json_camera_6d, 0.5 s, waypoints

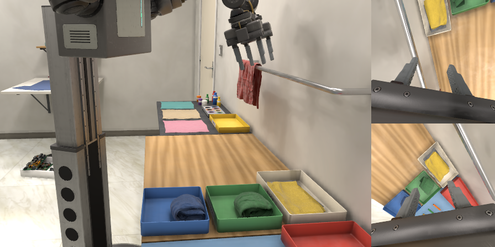R 212 -192 985, 32 91 25, 89 -20 -41, 59. L 276 -232 1131, 26 96 10, -89 20 40, 61. Base. Camera 537, 1 -96 -28
{"right": {"position": [0.212, -0.192, 0.985], "rotation": [0.321, -0.355, 0.878, 0.891, -0.201, -0.407], "gripper": 0.059}, "left": {"position": [0.276, -0.232, 1.131], "rotation": [-0.368, 0.195, -0.909, -0.893, 0.197, 0.404], "gripper": 0.061}, "base": [0.000, 0.000, 0.000]}

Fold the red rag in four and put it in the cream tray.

{"right": {"position": [0.212, -0.191, 0.986], "rotation": [0.321, -0.356, 0.878, 0.891, -0.201, -0.407], "gripper": 0.059}, "left": {"position": [0.276, -0.233, 1.131], "rotation": [-0.368, 0.195, -0.909, -0.893, 0.197, 0.404], "gripper": 0.061}, "base": [0.000, 0.000, 0.124]}
